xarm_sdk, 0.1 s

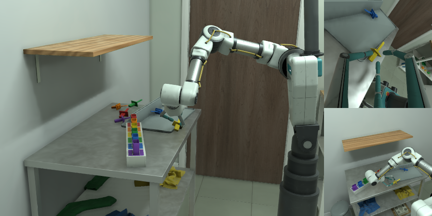R 552 -54 64, 3 -80 -59, -99 -13 11, 36, tips 0 -24 199, 21 12 199, -21 12 199. Base. Camera 292 1532 567, 20 -94 -27, -98 -21 1
arm.set_servo_cartesian([552.5, -54.3, 63.8, 169.1, -52.9, -74.0])
arm.set_gripper_position(174)
arm.move_thumb(0.0, -24.4, 199.3)
arm.move_index(21.0, 11.9, 199.4)
arm.move_middle(-21.1, 12.0, 199.4)
base.move(0.0, 0.0, 0.0)

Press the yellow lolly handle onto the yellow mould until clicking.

arm.set_servo_cartesian([553.3, -56.6, 53.7, 169.1, -52.9, -74.0])
arm.set_gripper_position(175)
arm.move_thumb(0.0, -24.6, 200.1)
arm.move_index(21.8, 11.9, 199.8)
arm.move_middle(-21.0, 11.8, 199.8)
base.move(0.0, 0.2, 0.0)
